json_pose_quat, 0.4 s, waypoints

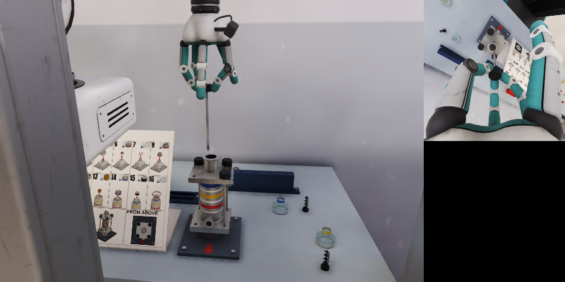R 377 -196 398, 0 0 -100, 30 95 0, 19, tips 0 -18 146, 91 -30 145, 11 15 146, -10 14 145, -95 -31 143. Base. Camera -326 -287 520, 94 11 -34, 11 -99 -1
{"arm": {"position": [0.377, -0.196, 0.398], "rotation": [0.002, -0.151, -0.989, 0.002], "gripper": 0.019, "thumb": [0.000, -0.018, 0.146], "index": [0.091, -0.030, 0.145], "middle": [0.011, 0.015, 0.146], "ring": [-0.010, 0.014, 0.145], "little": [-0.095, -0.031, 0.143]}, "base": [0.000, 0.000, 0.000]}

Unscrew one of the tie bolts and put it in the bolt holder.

{"arm": {"position": [0.435, -0.244, 0.383], "rotation": [0.000, -0.280, -0.960, 0.001], "gripper": 0.004, "thumb": [0.000, 0.002, 0.134], "index": [0.090, -0.029, 0.145], "middle": [0.001, -0.001, 0.135], "ring": [0.000, 0.001, 0.137], "little": [-0.092, -0.030, 0.144]}}
